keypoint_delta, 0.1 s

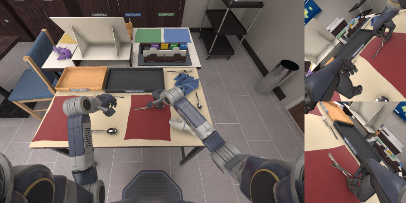R 29 662 426, 0 100 0, -43 0 90, 0, tips 18 40 105, 19 52 108, 7 45 64, -10 43 57, -22 41 52. L -212 594 345, 0 100 0, -25 0 -97, 41, tips 14 -19 124, 21 -75 125, 4 -75 125, -13 -75 122, -28 -77 110. Base. Head 0 56. Camera 706, 0 83 56, 100 0 0

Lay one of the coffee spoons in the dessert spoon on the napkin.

R483501491498499497501499508t500502499i500497499m500500500r500500500l501499501 L500500500501500504499500496t500500500m500500500r500500500l500501500 B500500500
